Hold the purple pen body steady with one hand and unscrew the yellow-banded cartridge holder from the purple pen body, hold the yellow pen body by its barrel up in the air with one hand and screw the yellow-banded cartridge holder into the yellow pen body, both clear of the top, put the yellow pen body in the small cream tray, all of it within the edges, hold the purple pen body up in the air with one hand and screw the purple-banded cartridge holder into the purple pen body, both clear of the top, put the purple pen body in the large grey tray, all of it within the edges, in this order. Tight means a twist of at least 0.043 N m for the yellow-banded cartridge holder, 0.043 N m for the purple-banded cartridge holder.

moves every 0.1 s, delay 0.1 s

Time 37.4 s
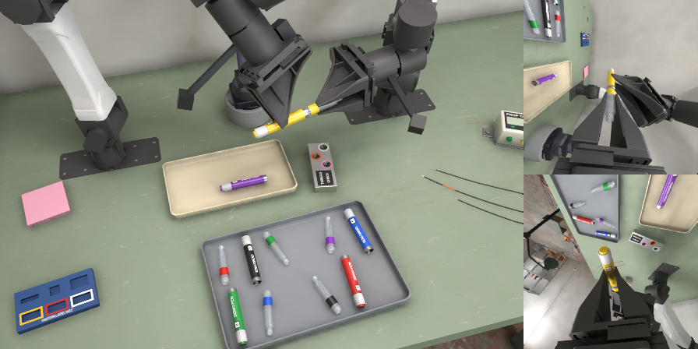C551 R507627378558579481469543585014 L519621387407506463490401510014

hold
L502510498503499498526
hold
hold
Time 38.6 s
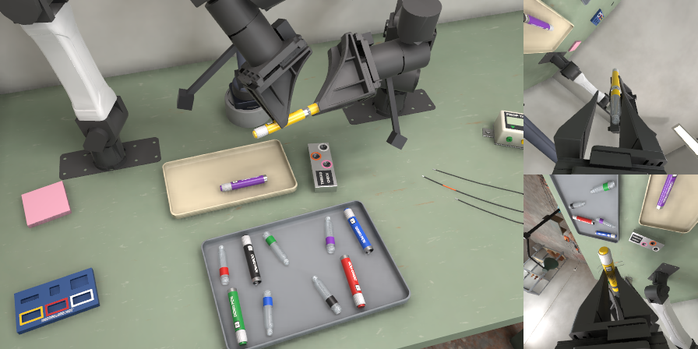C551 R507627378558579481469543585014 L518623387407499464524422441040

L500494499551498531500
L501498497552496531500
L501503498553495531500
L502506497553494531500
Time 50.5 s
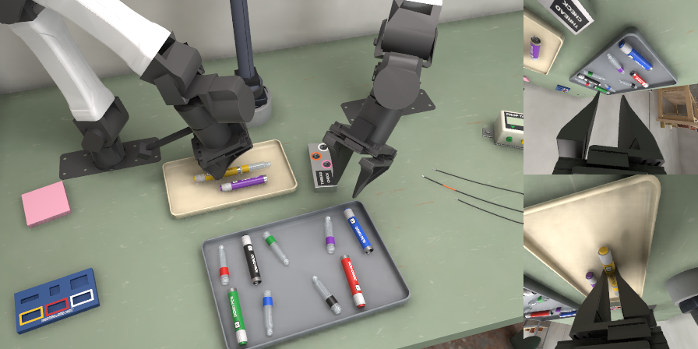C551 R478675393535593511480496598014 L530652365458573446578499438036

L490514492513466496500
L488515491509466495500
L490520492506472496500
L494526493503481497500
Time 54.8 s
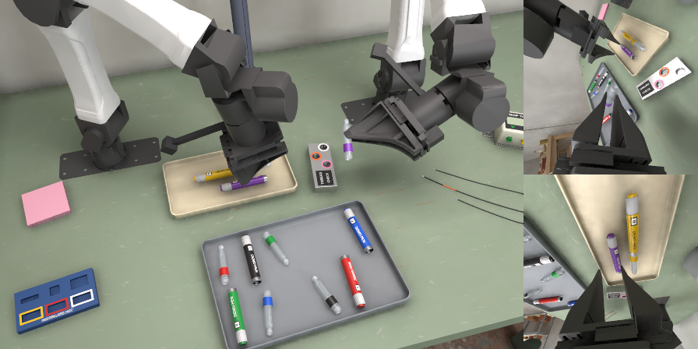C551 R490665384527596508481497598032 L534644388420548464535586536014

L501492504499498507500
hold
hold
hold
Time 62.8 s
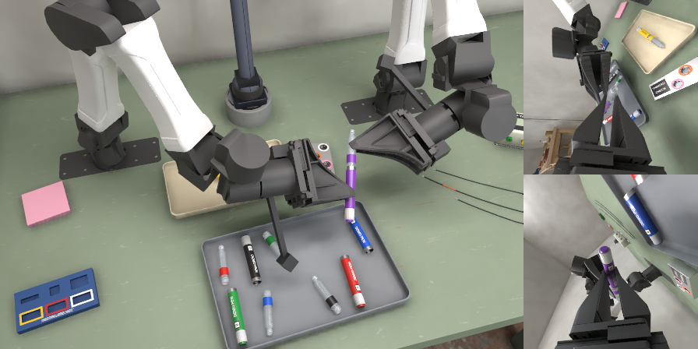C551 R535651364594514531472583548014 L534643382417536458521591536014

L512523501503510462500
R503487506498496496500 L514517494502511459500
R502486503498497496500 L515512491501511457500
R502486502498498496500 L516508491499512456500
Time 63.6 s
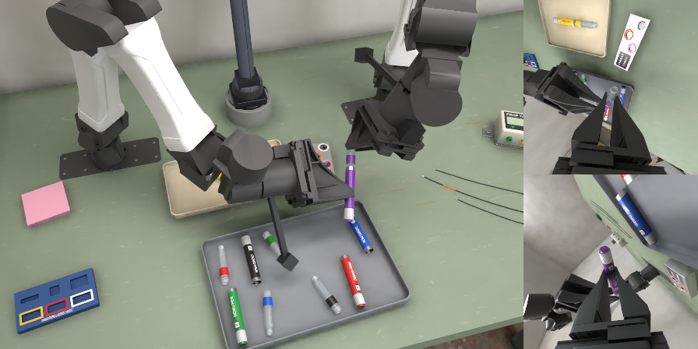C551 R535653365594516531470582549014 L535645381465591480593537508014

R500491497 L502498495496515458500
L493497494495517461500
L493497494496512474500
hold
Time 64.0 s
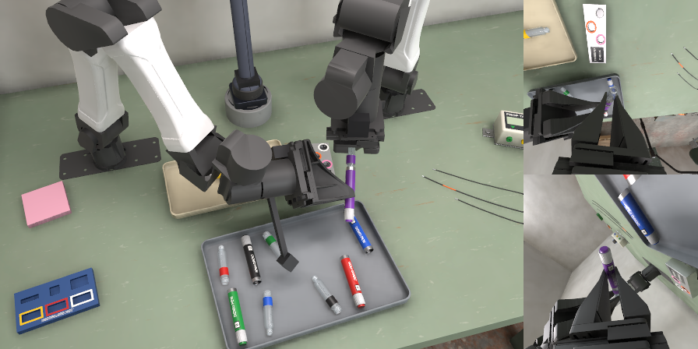C551 R535653364594515531471582549014 L534644381504598479599494487014

hold
L494498495498500500537
hold
hold
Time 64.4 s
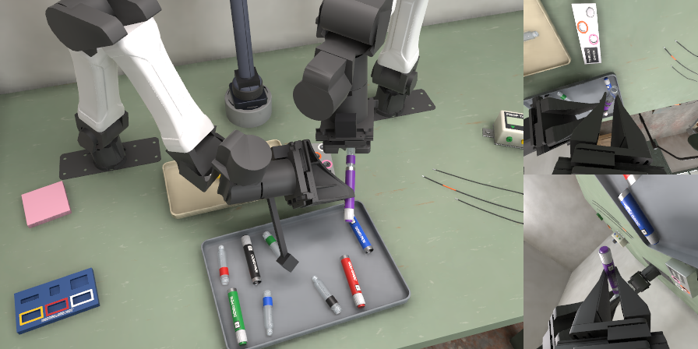C551 R535653364594515531471582549014 L533644381513597478597483482016

hold
L496498495497499502500
L488497487490497513500
L480495481482494524500
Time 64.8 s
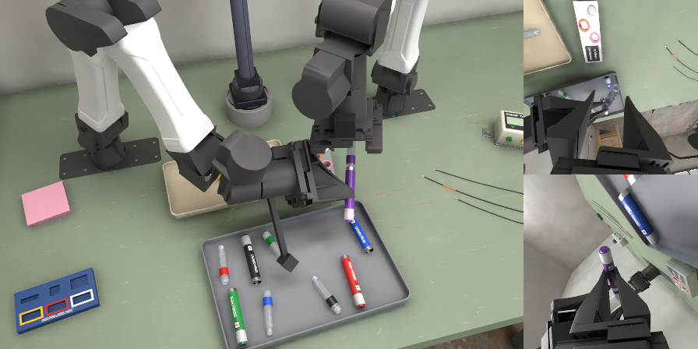C551 R535653364594515531471582549014 L532644380511596476597485483051

L486491486477489531500
L499489494476485531500
L504490497476481530500
L506492498477479528500
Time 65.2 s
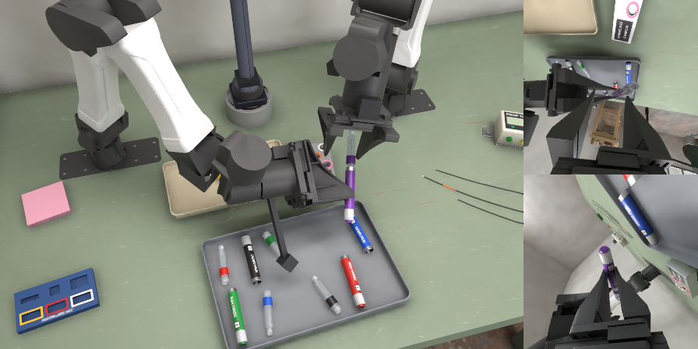C551 R535653364594515531471582549014 L529641375483583447598519498051

L507494499479476527500
L509496500480473527500
L511497500480470526500
L513499501481468525500
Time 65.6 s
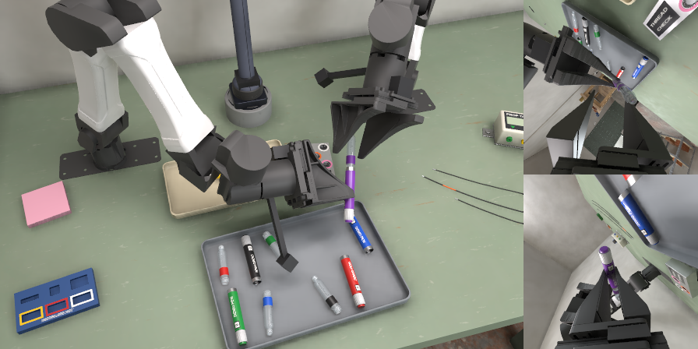C551 R535653364594515531471582549014 L533639375481557420581555520051

L512500501483467525500
L510503503484467525500
L497506506488471522500
L485509510492477518500
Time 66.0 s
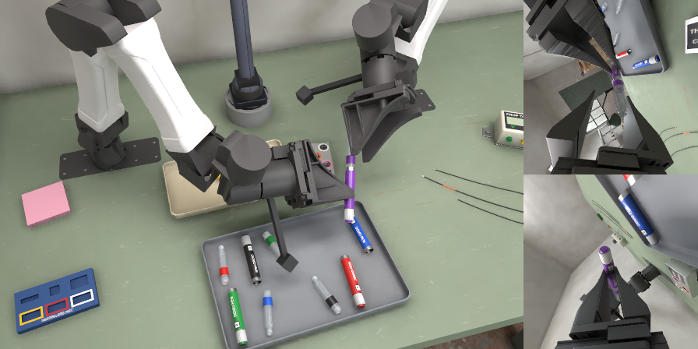C551 R535653364594515531471582549014 L537639376503538408551579534051

L486506508495487511500
hold
L499496501
hold
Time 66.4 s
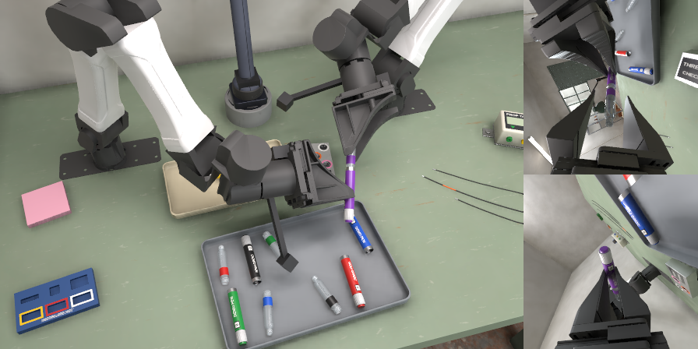C551 R535653364594515531471582549014 L533643379517534408530588538051

hold
L498494499498500500460
L498494498498500500460
L498494498498500501460
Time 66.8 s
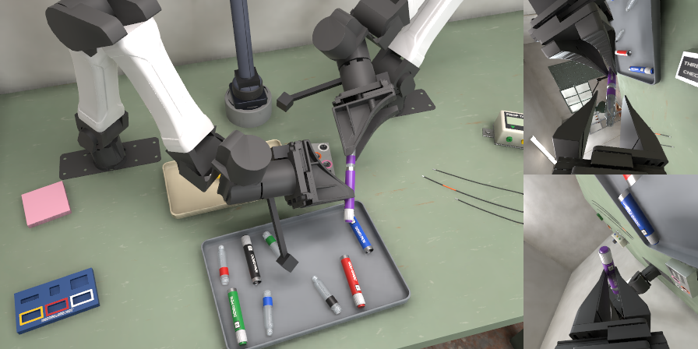C551 R535653364594515531471582549014 L533643379517535408530587538031

L498494498498500501480
R501493499 L497494499
hold
L497494498497502498500
R502491503498498497500 L496492497496510480500
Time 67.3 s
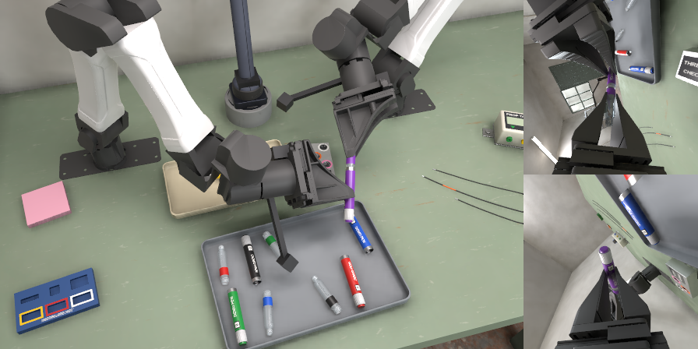C551 R535653364594515531471582549014 L533643379517534408530587538014

R502490505498497497500 L494491497494519462500
L494493498494525451500
R502493503498499498500 L495496499494527448500
R502494502 L496498500494527448500
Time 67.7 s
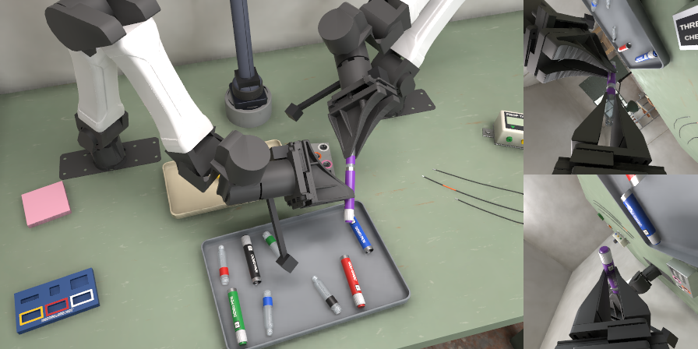C551 R535652364594514531471582549014 L533643379513525404568569527014

R502495500498500499500 L496499501494528447500
R502495500 L497501501495528447500
R502496500 L498504501495528445500
L498505501495528444500
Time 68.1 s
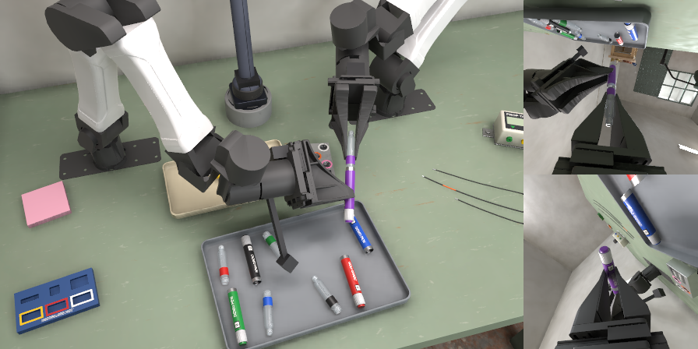C551 R535652364594515531471582549014 L533642379490516402599491488014

L498505501496528443500
L498505501496528443500
L498505501497528441500
L498505502497528441500
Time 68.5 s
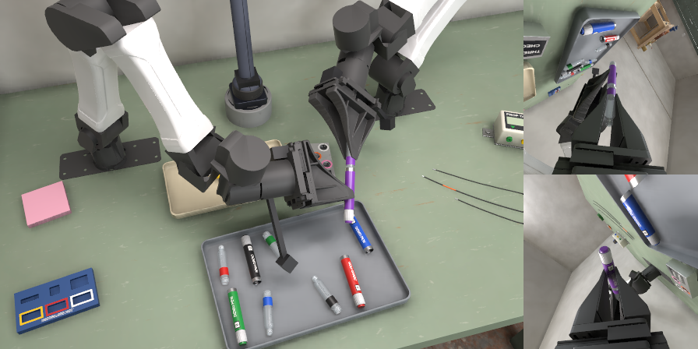C551 R535653364594515531471582549014 L533643378470524408554424463014

R502494500 L498506502497528440500
L498504500497528440500
L498501499497526443500
L498501499498518462500
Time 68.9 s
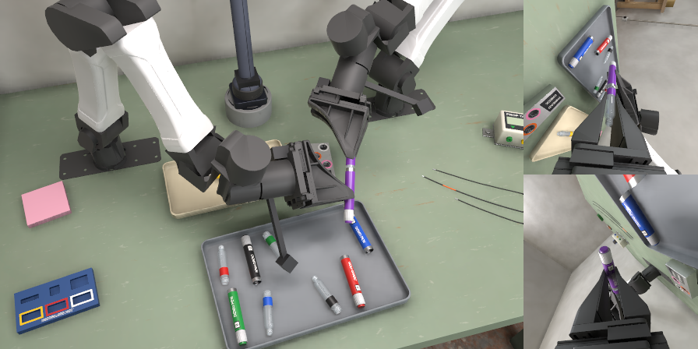C551 R535653364594515531471582549014 L533643378465541416480409463014

L498501500500508484500
hold
hold
L498501500501501499526
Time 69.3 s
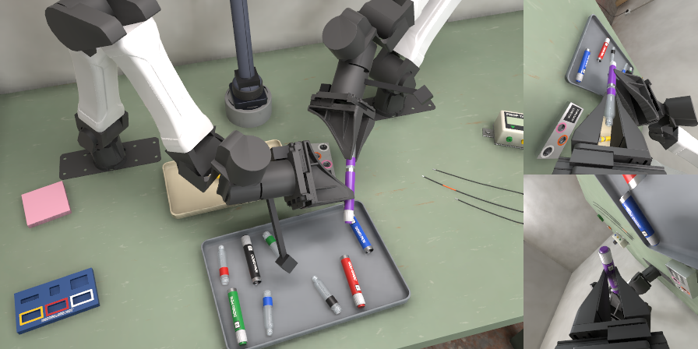C551 R535653364594515531471582549014 L533643378470552420438426474014

hold
hold
L499500500501501499500
L498498500502496510500
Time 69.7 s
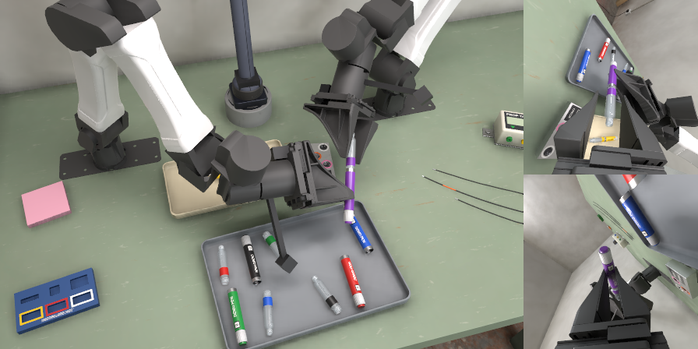C551 R535653364594515531471582549014 L533643378471553420438426474040

L498495500503487531500
L498493499503479548500
L499496501504477555500
L501501503505477555500
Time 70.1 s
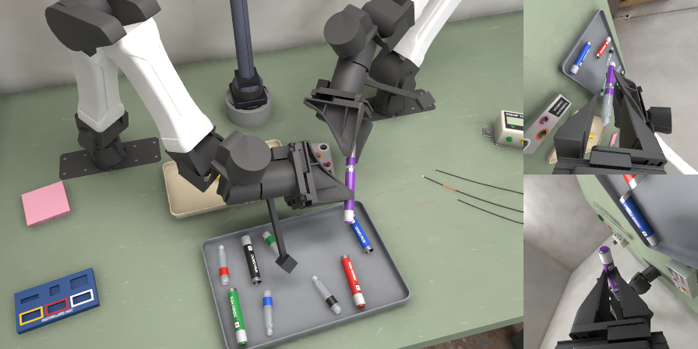C551 R535653364594515531471582549014 L533641378467544417472411464040

L502503503505477555500
L501502502505476554500
L501502502505476555500
L501502502504476554500
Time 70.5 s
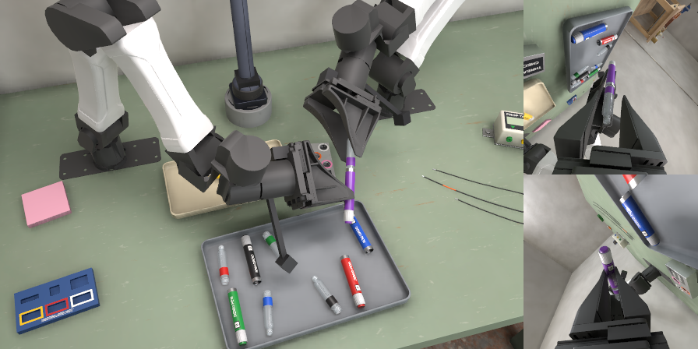C551 R535653364594515531471582549014 L533642378469526409549422461040

L501505502505476554500
L501505501505476553500
L500505501505475552500
L499503501505475552500
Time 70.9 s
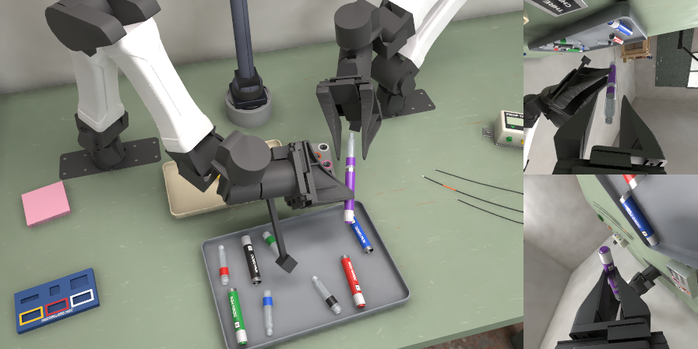C551 R535653364594515531471582549014 L534643379486517402597481482040

L498498500504476553500
L498492498502481542500
L498490498499490523500
L499492499
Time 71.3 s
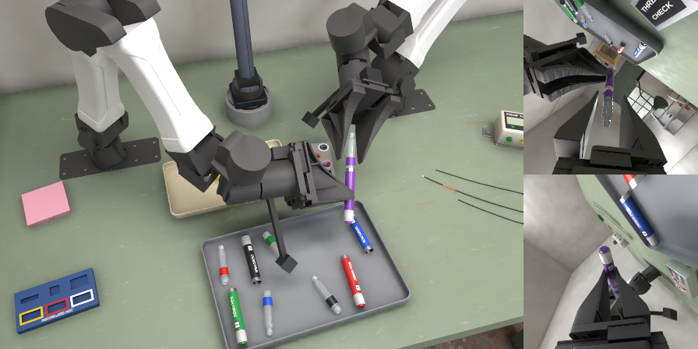C551 R535653364594515531471582549014 L533644379504521402587547514040

L499494500499499501500
hold
hold
hold
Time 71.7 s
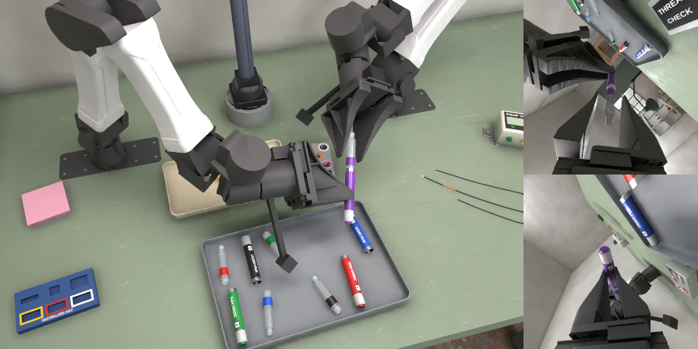C551 R535653364594515531471582549014 L533643379506521402584551516040

L500496499499499501460
hold
hold
hold
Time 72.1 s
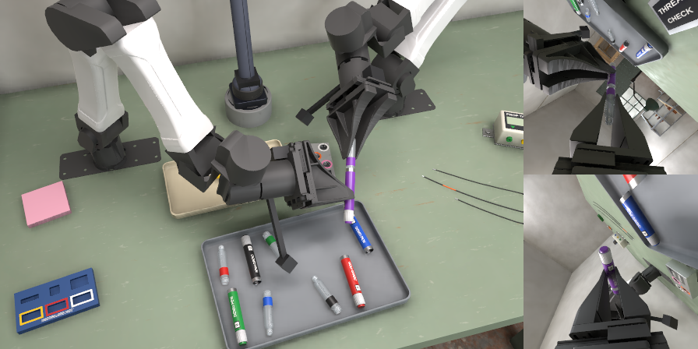C551 R535653364594515531471582549014 L533643379506521402584551516014

L498494499498505491500
L496492498496514472500
L495493499494522458500
L497497500494524453500
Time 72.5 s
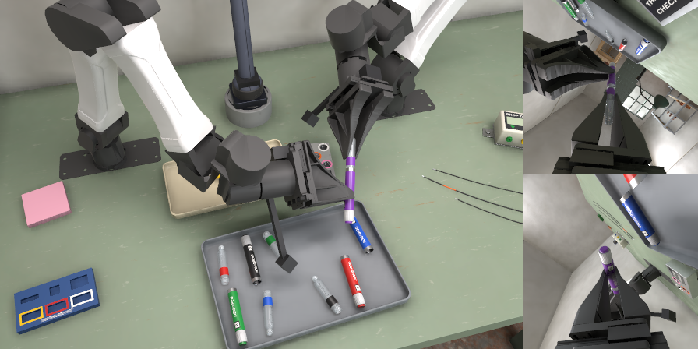C551 R535653364594515531471582549014 L533643379502519402594534508014

L498499500494525452500
L498500500495525450500
L498500500495525449500
L498500499495526448500
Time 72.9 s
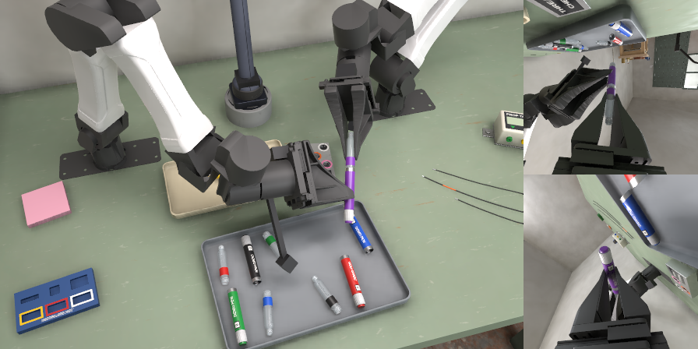C551 R535653364594515531471582549014 L534643379483518403591466477014

L498500499495526447500
L498501500496525446500
L498502501496525445500
L498503500497525445500
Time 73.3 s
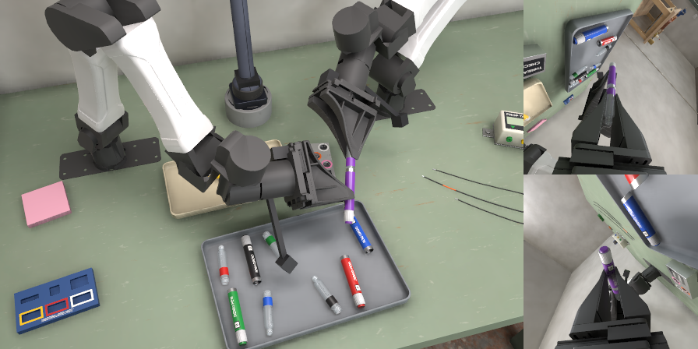C551 R535653364594515531471583549014 L534643378469526409544419462014

L498503500497525446500
L498503500497525446500
L497502500497524446500
L496500500497523446500
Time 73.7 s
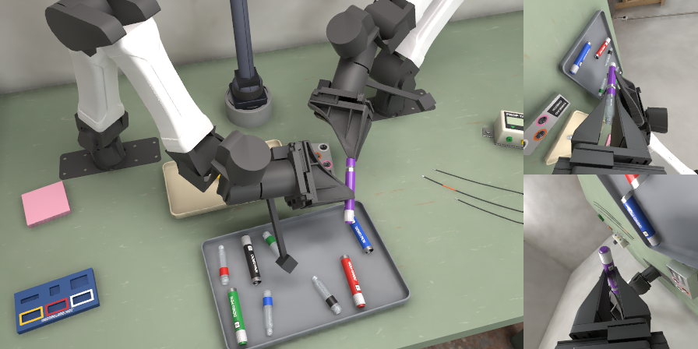C551 R535653364594515530471583548014 L534643378467544416467412467014

L496498500498518457500
L497499501500510476500
L498499501
hold
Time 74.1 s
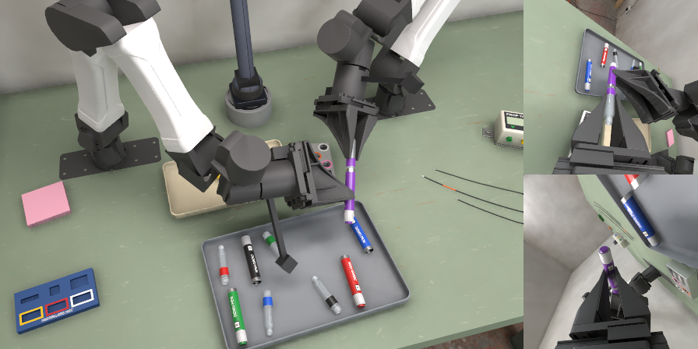C551 R535653364594515530471582549014 L533642378479558421414451487014

hold
L498499500500501498526
hold
L499499500500500499500
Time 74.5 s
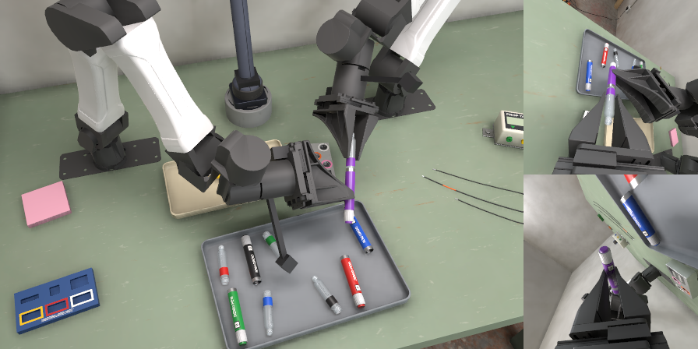C551 R535653364594515531471582549014 L533643378479559422413452487029

hold
L497497500501496511500
L495496499503489532500
L495496499503482550500
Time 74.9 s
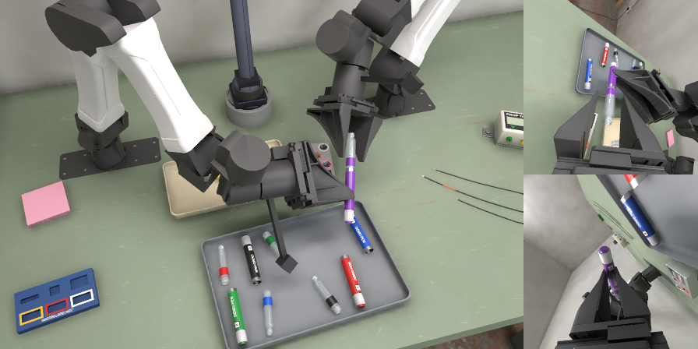C551 R535653364594515531471582549014 L533642378478558421418445483040

L500499500504477557500
L505502501506475558500
L503503502506475559500
L501502502505475559500
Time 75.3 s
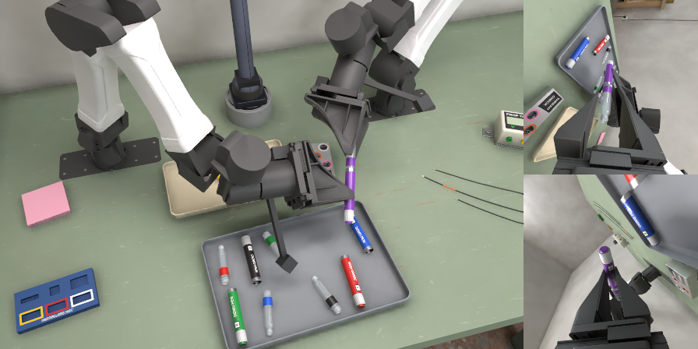C551 R535653364594515531471582549014 L533641378467542416475410465040

L501502501505475559500
L501502501505476557500
L500503502505476557500
L500504502505476557500
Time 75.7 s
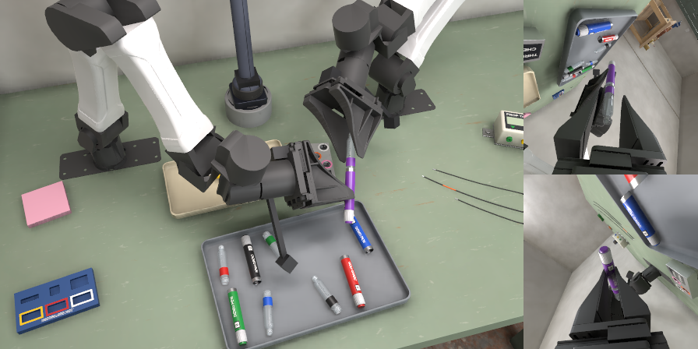C551 R535653364594515531471582549014 L533642378473522406565433465040

L499504501505476557500
L499503500504481545500
L499502500502489524500
hold
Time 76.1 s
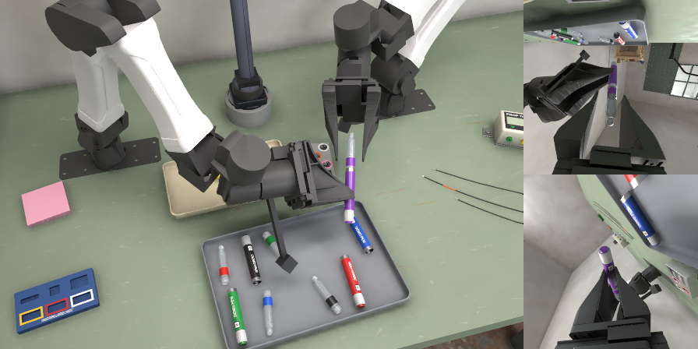C551 R535653364594515531471582549014 L533643378488516402599492487040

hold
hold
L500500500500500501460
hold
hold
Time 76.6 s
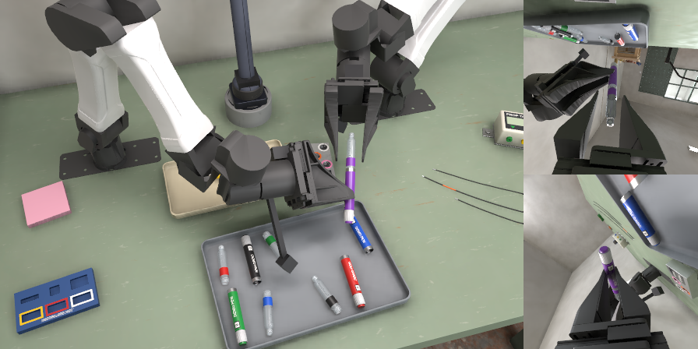C551 R535653364594515531471582549014 L533643378489516402599494488038

hold
hold
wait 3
L497501500498510480508
L497501500496519459500
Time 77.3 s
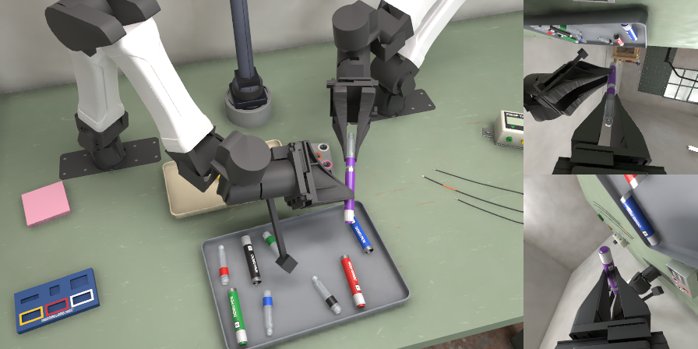C551 R535653364594515531471582549014 L533643378490516402599494489014

L497502500495524448500
L496503500496525447500
L496503500496526446500
L496502500497526445500
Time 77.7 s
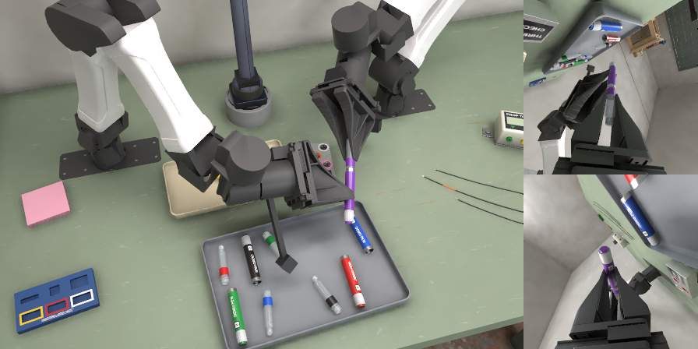C551 R535653364594515531471582549014 L533643378475520405571437468014

L496503501497526446500
L497504501497526446500
L498505501497526443508
L499505501497526442500
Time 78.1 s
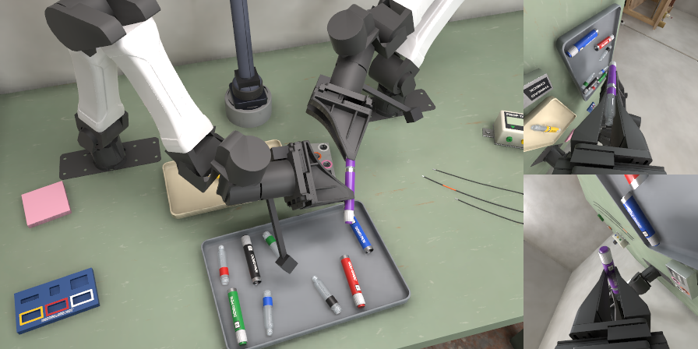C551 R535653364594515531471583548014 L533643378466536413501408462015

L499502500497525443500
L499500499497523446500
L499499499498515464500
hold
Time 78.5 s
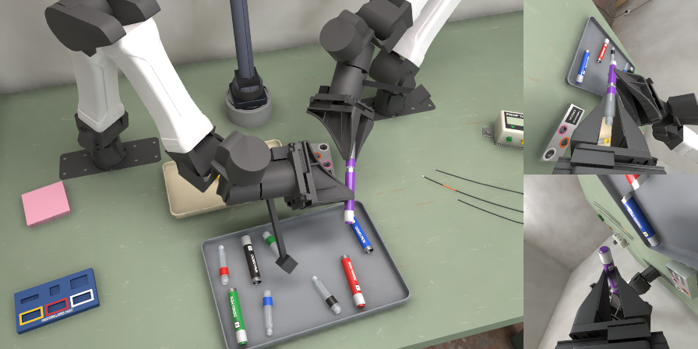C551 R535653363594515530471583548014 L532643378474554420428434479015

hold
L500498499500501497500
hold
hold
L499498499500501498526
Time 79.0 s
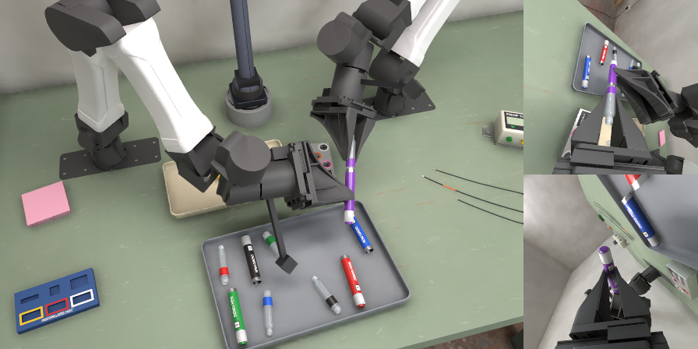C551 R535653363594515530471583548014 L532644378476557421420443483014

hold
hold
hold
R502496499501500499500 L499497502
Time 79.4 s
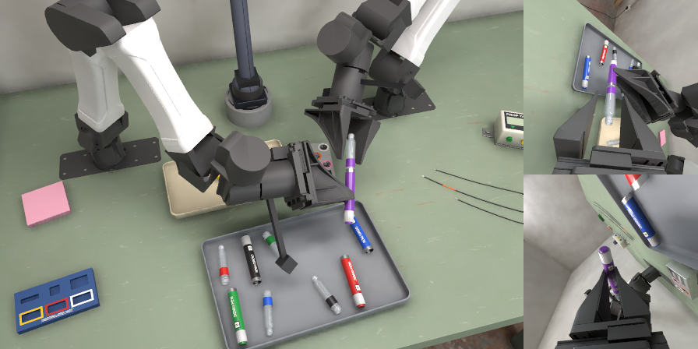C551 R535653363594515530471583548014 L532644378476557421419443483040

R502503485505502502500 L499490515500501501500
R503512472510504506500 L502481529500501503500
R507516467517509512500 L514475531499500504500
R510515472524513517500 L530475522
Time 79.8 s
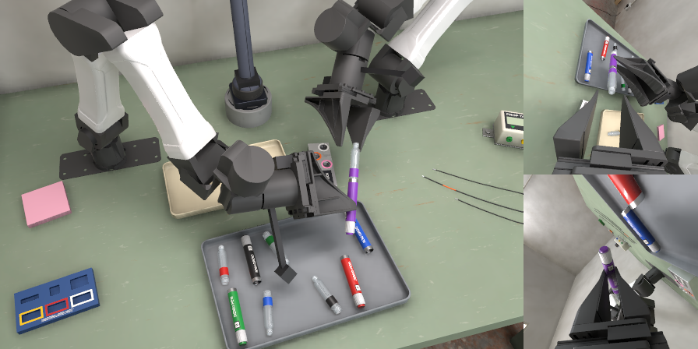C551 R535655357594518528469577556014 L532640385474558422420442484040

R510511482527516519500 L542481513499497500500
R508509487528517519500 L545486508499496499500
R505508491528517518500 L540492506500497498500
R504504495527518517500 L531494507500499499500
